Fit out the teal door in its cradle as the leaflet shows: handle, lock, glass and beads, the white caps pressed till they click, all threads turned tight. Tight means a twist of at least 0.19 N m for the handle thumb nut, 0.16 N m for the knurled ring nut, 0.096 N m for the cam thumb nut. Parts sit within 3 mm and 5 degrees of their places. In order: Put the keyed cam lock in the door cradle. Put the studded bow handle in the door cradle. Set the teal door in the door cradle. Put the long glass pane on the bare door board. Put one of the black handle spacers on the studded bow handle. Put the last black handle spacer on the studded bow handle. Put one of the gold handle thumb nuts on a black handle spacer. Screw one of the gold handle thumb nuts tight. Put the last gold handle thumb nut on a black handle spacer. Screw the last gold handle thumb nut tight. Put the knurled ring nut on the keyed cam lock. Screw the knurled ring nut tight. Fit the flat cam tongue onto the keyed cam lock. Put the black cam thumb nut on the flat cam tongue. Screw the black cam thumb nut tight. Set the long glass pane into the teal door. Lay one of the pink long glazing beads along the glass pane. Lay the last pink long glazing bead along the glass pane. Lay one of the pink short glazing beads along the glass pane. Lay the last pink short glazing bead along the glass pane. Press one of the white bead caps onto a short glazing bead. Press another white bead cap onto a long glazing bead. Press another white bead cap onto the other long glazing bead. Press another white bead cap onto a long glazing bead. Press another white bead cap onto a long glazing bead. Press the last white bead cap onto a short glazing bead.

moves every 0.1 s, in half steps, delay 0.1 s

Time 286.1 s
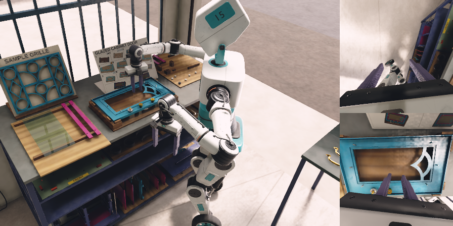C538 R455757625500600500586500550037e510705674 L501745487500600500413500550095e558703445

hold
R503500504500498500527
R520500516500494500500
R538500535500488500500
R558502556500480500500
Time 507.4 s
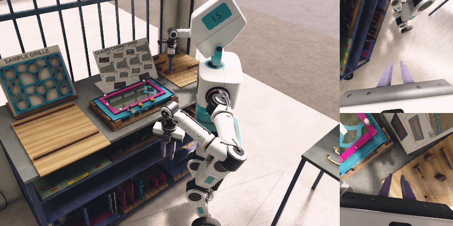C538 R510759702500600500508500600030e584696712 L504746475500600500596500471027e564704438

R603500565500526498500
R603500565500524500500
R603504565500524500500e580486453
R597522564500526500500e567492456
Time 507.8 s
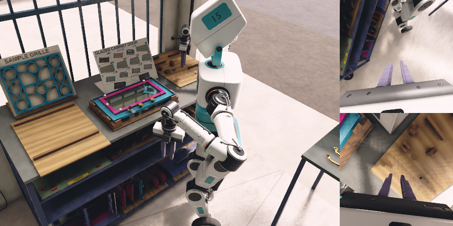C538 R532759716500600500527500596030e606690703 L504746475500600500596500471027e564704438

R589542558502526498500e550496464
R573558547502522498500e532500475
R551562533502518500500e518504486
R530554518502512500500e507504495
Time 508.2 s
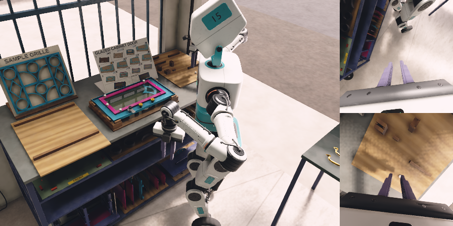C538 R551767728500600500544500590030e618690696 L504746475500600500596500471027e564704438

R514540509e502508500
R505520503500502500500e496502503
Re500500500
R498500500
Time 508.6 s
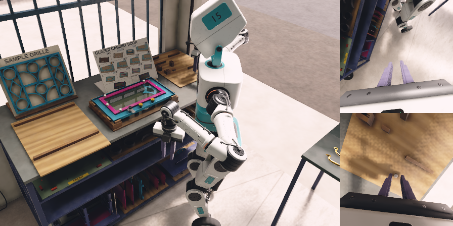C538 R555776731500600500549500587030e619690695 L504746475500600500596500471027e564704438

hold
hold
R500500500
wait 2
R502514498
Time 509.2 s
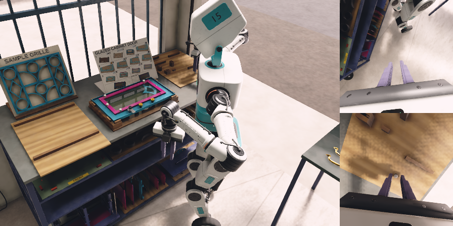C538 R555776731500600500549500587030e619691695 L504746475500600500596500471027e564704438

R501526496500500498500
R501526496
R500520500
R500512500
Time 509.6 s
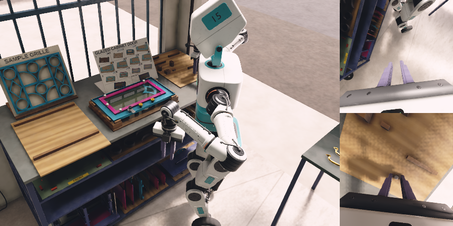C538 R555781730501600500549500587030e618691696 L504746476500600500596500471027e564704438

R500504500
hold
R500500500500500500470
hold
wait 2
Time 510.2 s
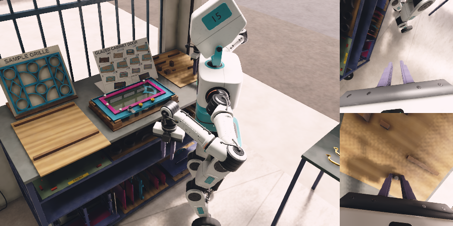C538 R555782730501600500549500587030e618691696 L504746475500600500596500471027e564704438

hold
hold
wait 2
R497476496500496500500
R494452489500490500500
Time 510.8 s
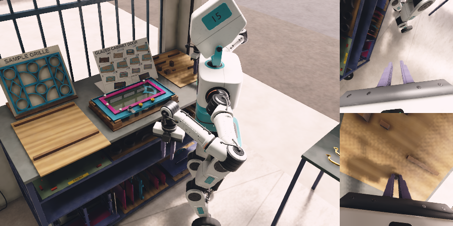C538 R555781730501600500549500587014e618691696 L504746476500600500596500471027e564704438

R485430476500480500500
R474420464500468500500e503492495
R463422446500460500500e500498500
R451434428498456500500e486500511
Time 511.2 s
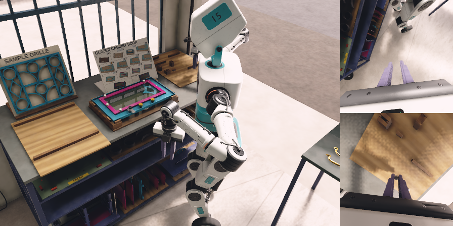C538 R551765724500600501532499595014e619689694 L504746475500600500596500471027e564704438

R442462414498456498500e474500522
R436486407498456498500e458508533
R432498404498458498500
R431500402498460500500
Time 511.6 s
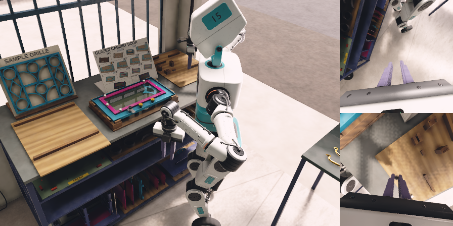C538 R538758706501600501500499600014e614689698 L504746475500600500596500471027e564704438

R433502401498460500500
R434502403498458500500
R434502403498458500500
R434502403498460500500
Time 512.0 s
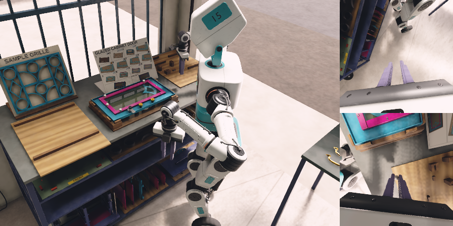C538 R524759684501600501469500595014e597692708 L504746475500600500596500471027e564703438

R432500404498460500500
R432500404498460500500
R434500403498460500500
R434502403500458502500e357534480
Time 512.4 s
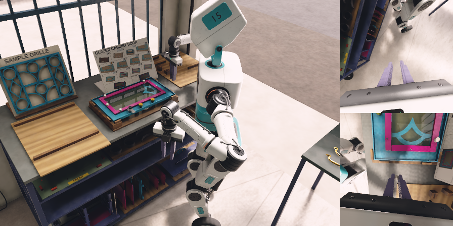C538 R509759663501600500442500581014e567701713 L504746476500600500596500471027e564703438

R432500404500458502500
R434500407500460500500
R445508417498464500500
R454516434498470502500
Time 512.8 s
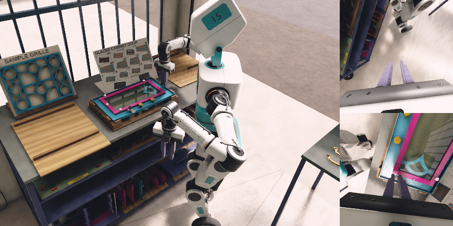C538 R495759642502600501420501560014e536708705 L504746475500600500596500471027e564704438

R471526459498482502500
R488530482498492500500
R497520496
hold
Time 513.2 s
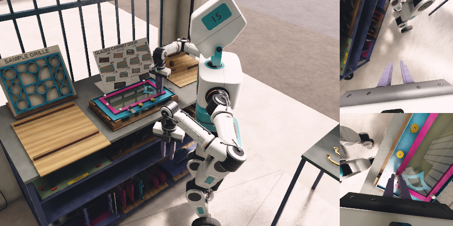C538 R490764635501600501413501549014e525711699 L504746475500600500596500471027e564704438

R502502502500500502500
hold
R500500500
hold
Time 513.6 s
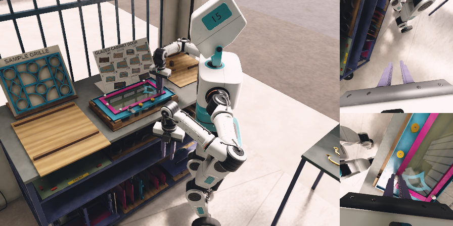C538 R490765635500600501413500549014e526712699 L504746475500600500596500471027e564704438

hold
hold
R502500502
R503502505
R504502507
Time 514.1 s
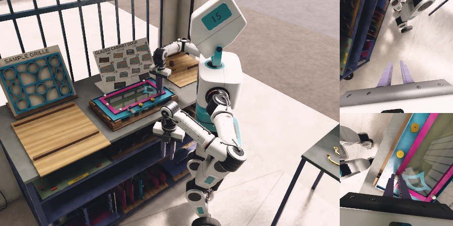C538 R490765635500600501413500549014e526712699 L504746475500600500596500471027e564704438

R505504507
R505506505
hold
R500506500
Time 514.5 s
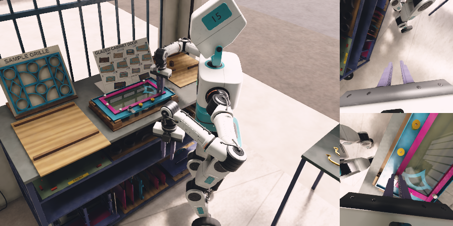C538 R491766636500600501413500549014e528712700 L504746475500600500596500471027e564704438

R498510500
R500512500
R500510500
R500510500
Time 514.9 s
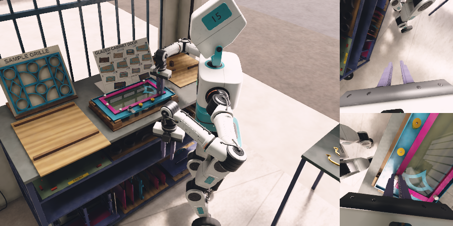C538 R491768636500600501413500549014e528713700 L504746475500600500596500471027e564704438

R500512500
R500514500
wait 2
R498500500
hold
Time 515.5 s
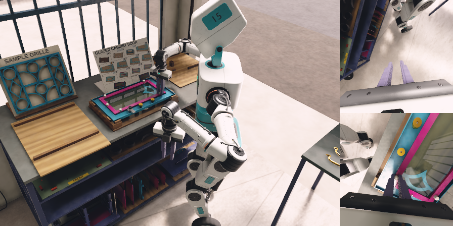C538 R491768636500600501413499549014e528713700 L504746475500600500596500471027e564704438

hold
hold
R500500500500500500500
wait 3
R500500500500500500513
hold
hold
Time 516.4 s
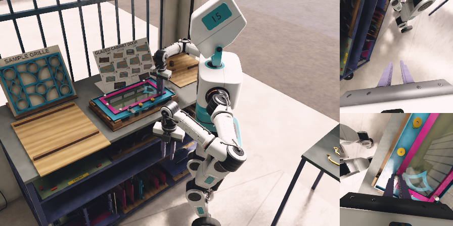C538 R491768636500600501413500549014e528713700 L504746475500600500596500471027e564704438

hold
hold
hold
R500496502
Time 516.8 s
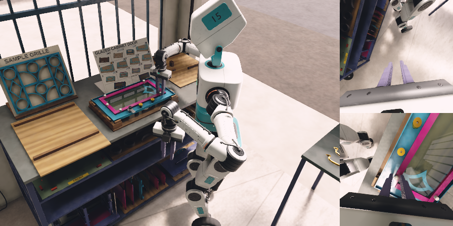C538 R491768636500600501413500549027e528713700 L504746475500600500596500471027e564704438

R504480507500506500500
R510462518500514500500
R527458545500526500503
R546464575500538500500
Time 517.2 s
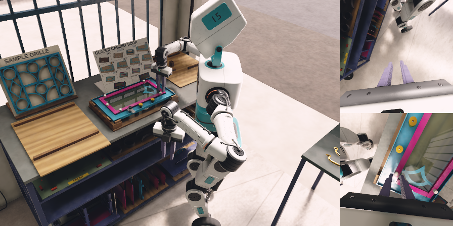C538 R493762639500600501417500556027e529711701 L504746475500600500596500471027e564704438

R560480596500544500500
R568496605500544498500
R572500606500544498500
R574500604500544500500
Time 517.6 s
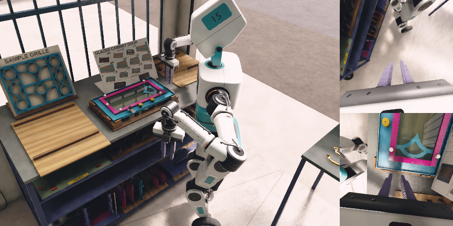C538 R506759661500600500439500580030e554705712 L504746476500600500596500471027e564704438

R577500601502544500500
R581500598502544498500e646460475
R584498595500544498500
R584498595500546500500
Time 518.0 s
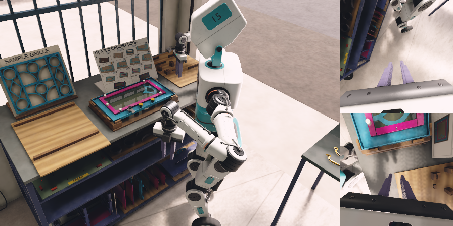C538 R523759682500600500469500595030e589695711 L504746475500600500596500471027e564704438

R588500595502546500500
R588500593502544498500e594482440
R590500592502544498500
R590500592502544500500
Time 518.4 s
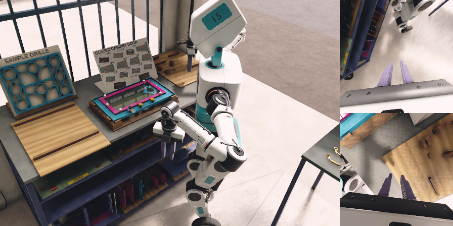C538 R542759703500600499503501600030e614689698 L504746475500600500596500471027e564704438

R591500590502546500500
R591502586502546500500e538498458
R590518584502546498500e527504470
R583536579502546498500e517508482
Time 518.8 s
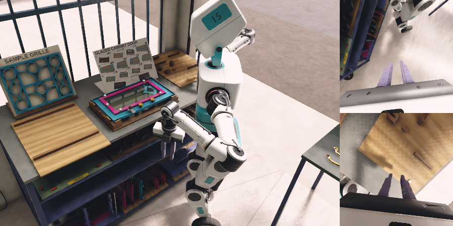C538 R562759722500600500537501593030e627687687 L504746475500600500596500471027e564704438

R566556564502542500500
R548566545502534500500
R528560527502520498500
R511544514502510498500
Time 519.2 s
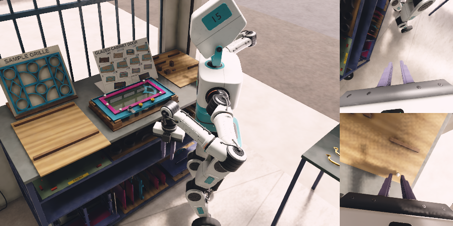C538 R575772735500600499562501579030e629690684 L504746475500600500596500471027e564704438

R503522505502504500500
hold
hold
hold
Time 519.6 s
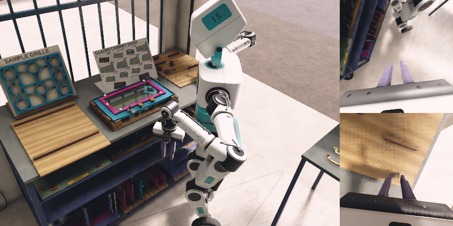C538 R576776736500600500564500577030e629691685 L504746475500600500596500471027e564704438

hold
R500514498
R499526496
R499526496
R500520498
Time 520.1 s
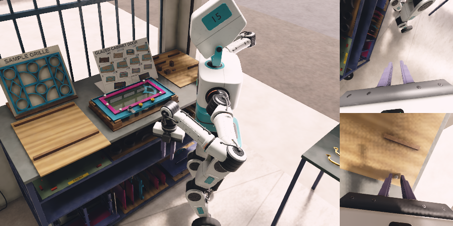C538 R576779735500600500564500577030e629692686 L504746475500600500596500471027e564704438

R500512498
R500504500
hold
R500500500500500500470
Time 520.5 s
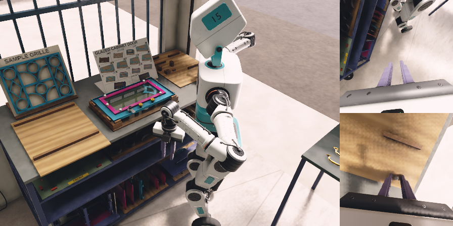C538 R576781735500600500564500577030e628692686 L504746475500600500596500471027e564704438

hold
hold
hold
hold
hold
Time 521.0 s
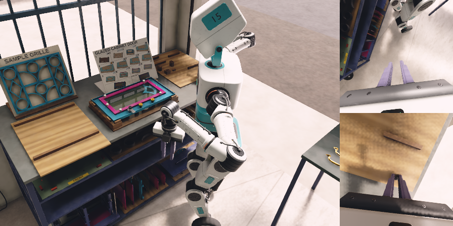C538 R576781735500600500564500577014e628692686 L504746475500600500596500471027e564704438

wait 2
R495476497500496500500
R490450492500490500500e505492493
R478426480500480500500
R464416471500472500500
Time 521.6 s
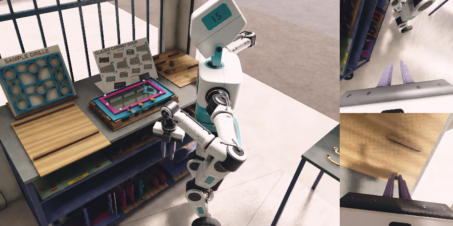C538 R574774734500600500559500580014e629691685 L504746476500600500596500471027e564704438

R444422456498466500500
R427436441498462500500
R414464429498460498500e470498533
R407490425498462498500
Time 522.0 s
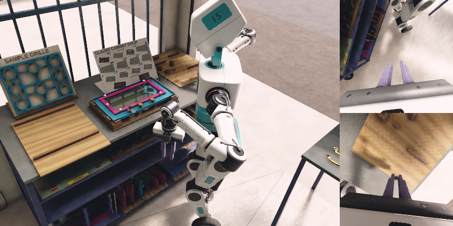C538 R561758723500600501536499593014e628687686 L504746475500600500596500471027e564704438

R403500424498464500500
R403500424498464502500
R405500421498464502500
R405502421498464500500e416524562
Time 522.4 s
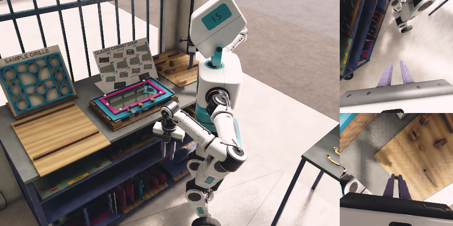C538 R541758706501600500509500600014e617687696 L504746475500600500596500471027e564704438

R405502423498464500500
R403500425498464502500
R405500423500464502500
R405500423500464500500
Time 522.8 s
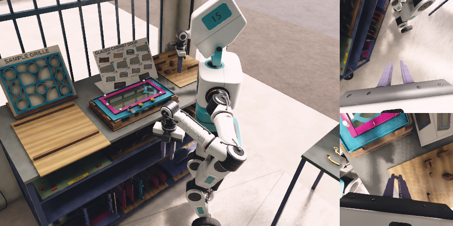C538 R520758689500600500482500598014e595693709 L504746476500600500596500471027e564704438

R405502423498464500500
R403500424498464502500
R405500423500464502500
R407500425500464502500
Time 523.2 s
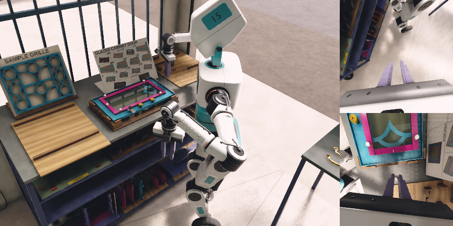C538 R499758672501600500456500590014e565702713 L504746476500600500596500471027e564704438

R417506433500468502500
R432514444500472500500
R458526465500482502500e453508481
R483532485498492502500e489506494
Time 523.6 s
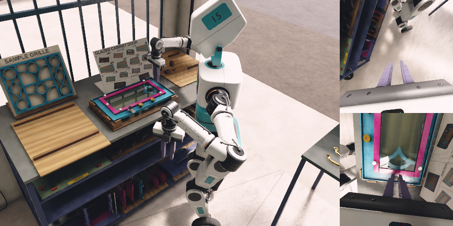C538 R482760659501600500436501577014e539710707 L504746475500600500596500471027e564704438

R495520497
R500508500
hold
hold
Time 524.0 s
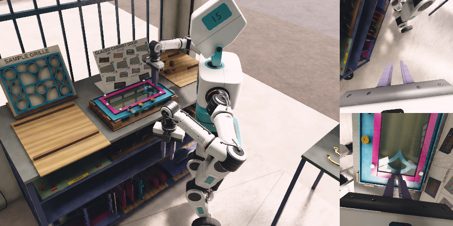C538 R481764658500600500435500576014e537711706 L504746476500600500596500471027e564704438

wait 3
R502500502
R505500505
R507502507
R507504507
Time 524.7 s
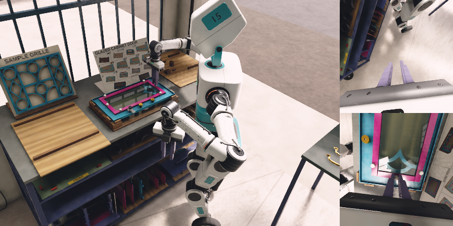C538 R482764658500600500435500576014e538710706 L504746475500600500596500471027e564704438

R507506505
R502506502
R500506500
R500508500
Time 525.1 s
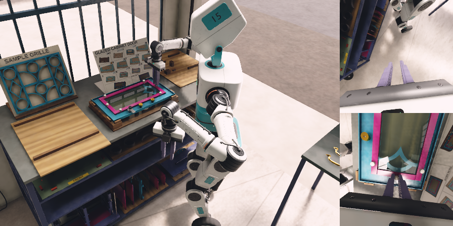C538 R483765659500600500435500576014e540711707 L504746475500600500596500471027e564704438

R500508500
R500508500
R500510500
R500510500
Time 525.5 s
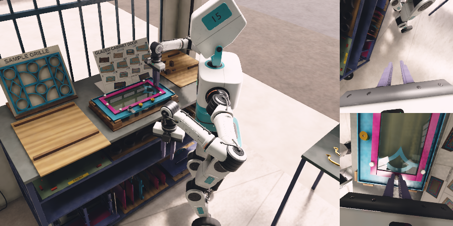C538 R483767659500600500435501576014e540711707 L504746475500600500596500471027e564704438

R500508500
R500512502
R500514502
R500512502
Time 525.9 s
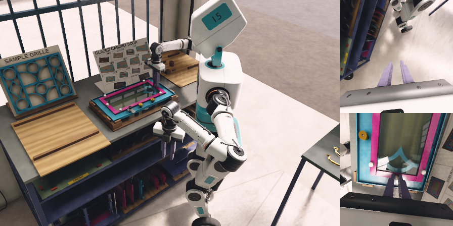C538 R483768659500600500435500576014e540711707 L504746475500600500596500471027e564704438

hold
hold
R498502500500500500500
hold
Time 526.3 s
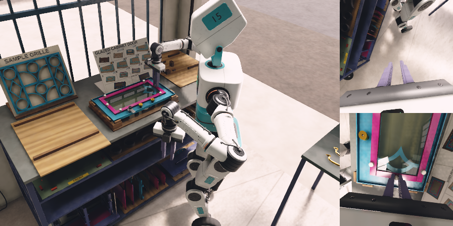C538 R483768659500600500435500576014e540711707 L504746475500600500596500471027e564704438

hold
hold
R500500500
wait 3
R500500500500500500513
hold
hold
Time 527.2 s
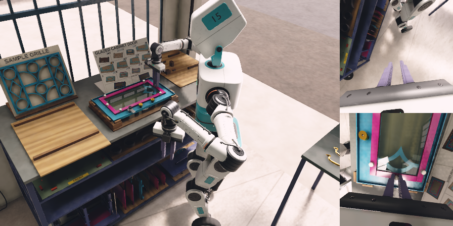C538 R483768659500600500435500576014e540711707 L504746475500600500596500471027e564704438

hold
hold
hold
R500498502500500500540
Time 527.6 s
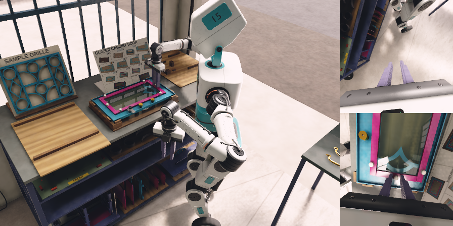C538 R483768659500600500435500576027e540711707 L504746475500600500596500471027e564704438

R505482505500504500540
R513460512500510500532
R528438527500522500500
R546426544500532498500
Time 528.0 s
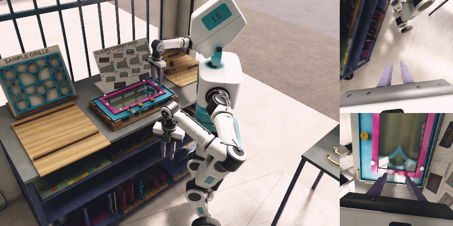C538 R485762661500600500439500580067e542710708 L504746475500600500596500471027e564704438

R567444562500536498500
R584468575500538500500
R592482584500538500500
R593486585502538498500
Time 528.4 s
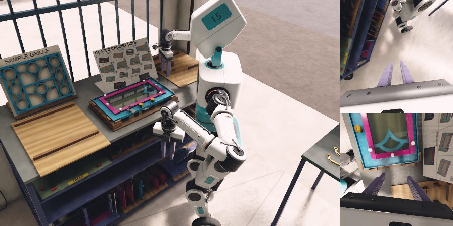C538 R501751676499600500464500593080e560703713 L504746476500600500596500471027e564704438

R590488584502538498500
R592488584500536498500e629468474
R593488585500536498500e619474464
R590486584500536500500e606478456
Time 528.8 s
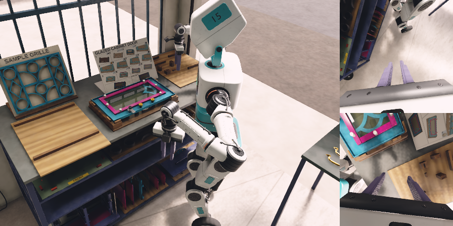C538 R521749694500600500491500600080e590695711 L504746475500600500596500471027e564704438

R582488575500534498500e587484458
R572490565502530498500e566488462
R553494551502522498500e544494473
R535496534502514498500
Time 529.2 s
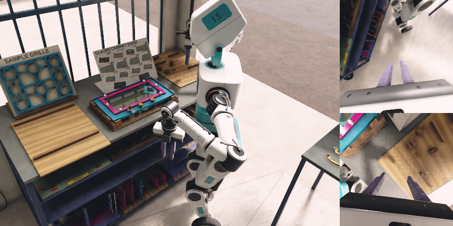C538 R538746710500600500515500599080e610691701 L504746475500600500596500471027e564704438

R518498517502508500500
hold
hold
R500500500
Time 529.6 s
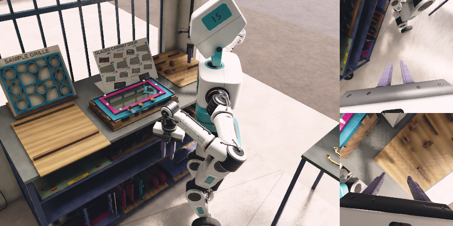C538 R541746713499600500520500598080e614691699 L504746475500600500596500471027e564704438

hold
hold
hold
hold
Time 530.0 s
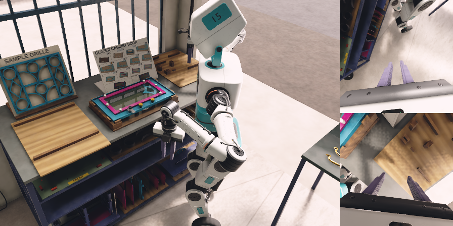C538 R541746713500600500520500598080e614691699 L504746475500600500596500471027e564704438

hold
hold
hold
hold
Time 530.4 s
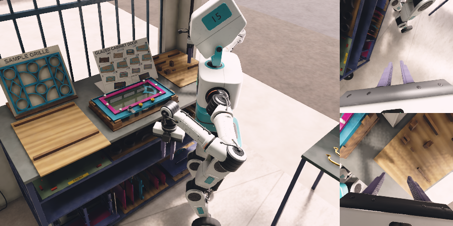C538 R541746713500600500520500598080e614691699 L504746475500600500596500471027e564704438

done
